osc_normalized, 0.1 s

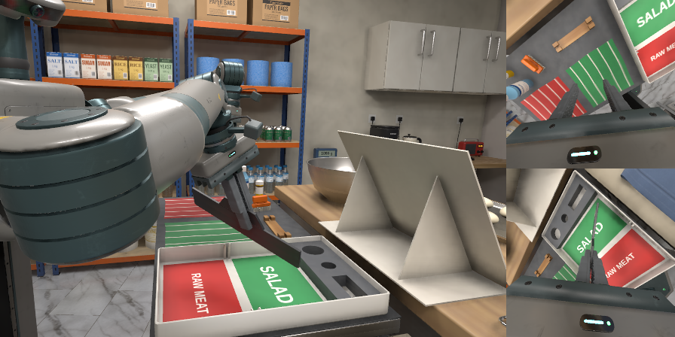R 533 35 161, 26 29 -92, -49 -78 -39, 5. L 400 388 218, 0 -6 -100, 0 -100 6, 61. Base. Camera 654 -593 387, -17 97 -18, 98 18 3

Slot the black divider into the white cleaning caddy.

[-0.005, -0.002, -0.012, -0.060, 0.034, -0.087, 1.00, -0.002, 0.005, -0.001, 0.000, 0.000, 0.000, 0.05, 0.000, 0.000, 0.000]
